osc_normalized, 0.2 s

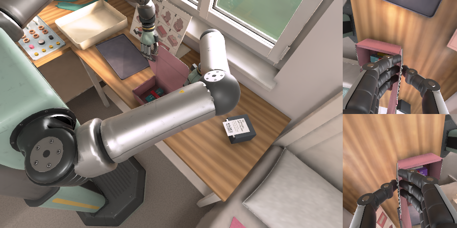R 601 -159 968, -11 17 -98, -98 13 13, 0, tips 0 -11 144, 23 5 145, 0 5 145, -23 5 147. L 608 135 968, -10 -18 -98, 99 10 -12, 0, tips 0 9 145, 23 -5 147, 0 -7 146, -23 -8 147. Base. Camera 148 -462 1696, 36 33 -87, 72 -69 3

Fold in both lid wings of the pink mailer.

[-0.030, 0.007, 0.004, -0.030, 0.030, -0.230, 1.00, 0.000, 0.000, 0.000, 0.000, 0.000, 0.000, 0.000, 0.000, 0.000, 0.000, 0.000, 0.000, -0.036, -0.003, 0.009, 0.022, 0.025, 0.212, 1.00, 0.000, 0.000, 0.000, 0.000, 0.000, 0.000, 0.000, 0.000, 0.000, 0.000, 0.000, 0.000, 0.000, 0.000, 0.000]
